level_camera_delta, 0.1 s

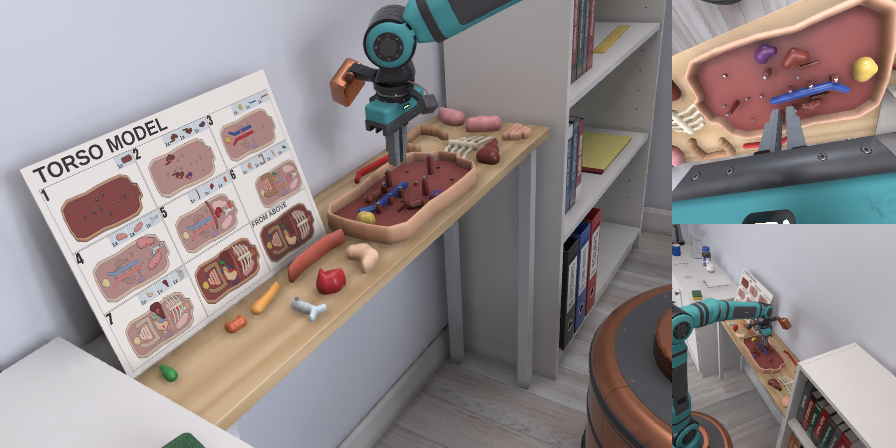R 54 451 1083, -3 99 14, -67 8 -74, 8. Camera 1292, -6 47 88, 99 13 0

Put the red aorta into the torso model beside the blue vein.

R496500511506456494502
